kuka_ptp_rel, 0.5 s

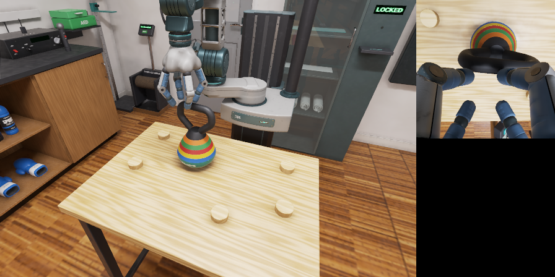R joints 66 -70 -6 110 0 75 -40, 426 -130 260, 0 0 -100, 71 70 0, 50, tips 0 -34 158, 34 0 157, 0 34 158, -34 0 158. Torso joints 582. Base. Camera 982 180 558, -76 -31 -58, -38 92 0

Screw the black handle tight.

PTP_REL {A1 -0.54, A2 -4.35, A3 -4.99, A4 7.52, A5 -0.13, A6 -2.55, A7 9.60}
